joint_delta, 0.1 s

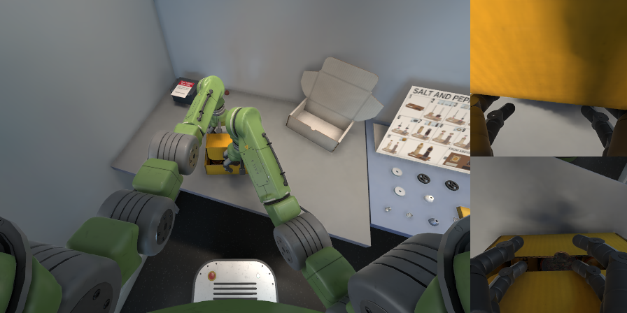R joints -25 -15 70 59 122 142 58, 475 -23 90, 9 0 -100, -1 100 0, 60, tips 18 -38 146, 18 38 147, -18 39 146, -18 -37 147. L joints -11 46 23 18 42 -103 -47, 665 39 30, 0 -17 -98, -1 98 -17, 90, tips 18 53 147, 18 -53 147, -18 -53 147, -18 53 147. Torso joints 688. Base. Head 0 57. Camera 104 0 722, 54 0 -84, 0 -100 0

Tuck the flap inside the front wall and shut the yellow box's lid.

R499510464527520456529501t500500500i500501500m500499500r500500500 L500495504502500498499500t500500500i500500500m500500500r500500500 B500500500
